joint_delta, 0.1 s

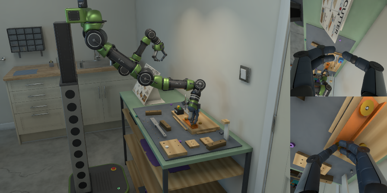R joints 17 44 41 -34 -107 -59, 624 -448 71, -1 -1 -100, 79 62 -1, 3, tips 0 -11 146, 12 9 146, -12 9 147. L joints -10 33 114 -12 -108 -160, 604 134 358, 3 -12 -99, 97 26 0, 15, tips 0 16 130, 12 -15 131, -12 -16 130. Torso joints 705. Base. Camera -40 -1781 778, 24 91 -34, 96 -27 -3

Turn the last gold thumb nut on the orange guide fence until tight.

R493455593455534364503t500500499i500504502m500503502 L500500504500497499501t500500500i500499500m500500500 B500500500
